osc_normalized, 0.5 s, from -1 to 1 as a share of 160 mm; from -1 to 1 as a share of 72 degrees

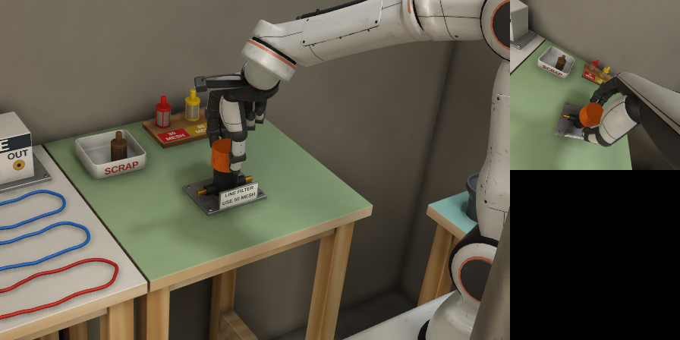R 595 121 98, -1 -1 -100, 97 -25 -1, 65, tips 21 23 177, 34 109 178, 9 110 178, -14 57 94, -30 56 85. Camera -465 824 873, 68 -49 -54, -54 -84 8

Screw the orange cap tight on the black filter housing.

[0.003, -0.004, -0.004, 0.003, 0.003, -0.032, 0.28, 0.001, 0.047, 0.000, 0.000, -0.068, 0.000, 0.000, -0.057, 0.000, 0.000, 0.000, 0.000, 0.000, 0.000, 0.000]
